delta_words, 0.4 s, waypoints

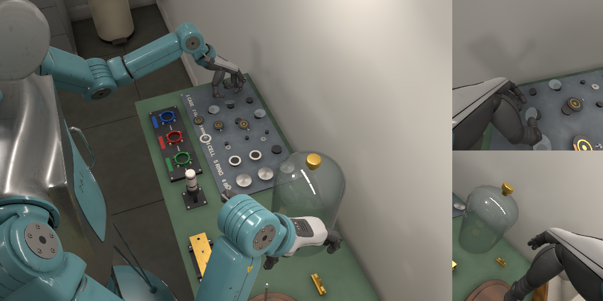R 106 737 355, 0 100 0, 94 0 33, 96, tips 15 -12 123, 21 106 124, 4 106 125. L -24 922 961, 6 90 -43, -77 -23 -59, 21, tips 17 -22 107, 17 -72 108, 6 -44 74. Base. Camera 955, -3 77 63, 100 4 0

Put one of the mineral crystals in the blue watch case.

R right 0 L right 2 down 31 away 1 tipaway 1 open 1t500500500i499500500 B500500500
